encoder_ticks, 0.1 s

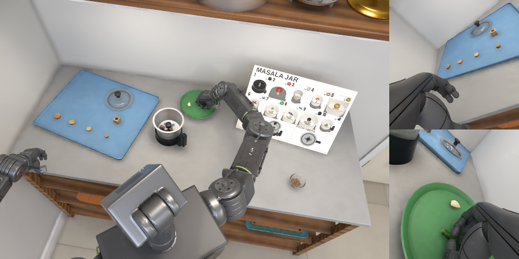R joints 60 60 -68 55 108 -50 -50, 588 -463 1, 0 0 -100, 86 51 0, 0, tips 15 28 90, 16 45 91, 6 36 59, -8 34 53, -18 33 48. L joints 90 65 -92 109 72 -56 30, 544 253 140, 0 0 -100, -94 33 1, 44, tips 13 -11 105, 20 -68 105, 5 -68 105, -8 -34 55, -18 -33 50. Torso joints 665. Base. Camera -97 34 1082, 46 -31 -83, -49 -87 5
2728,2726,1279,2674,3276,1474,1482,0,15,28,90,16,45,91,6,36,59,-8,34,53,-18,33,48,3077,2793,1005,3291,2870,1415,2387,44,13,-11,105,20,-68,105,5,-68,105,-8,-34,55,-18,-33,50,665,0,0,2048

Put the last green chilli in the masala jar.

2728,2726,1279,2674,3276,1474,1482,0,15,32,89,17,41,90,6,37,57,-8,34,51,-18,33,46,3077,2793,1005,3290,2870,1414,2387,45,13,-11,105,20,-67,105,5,-68,105,-8,-34,55,-17,-33,50,665,0,0,2048
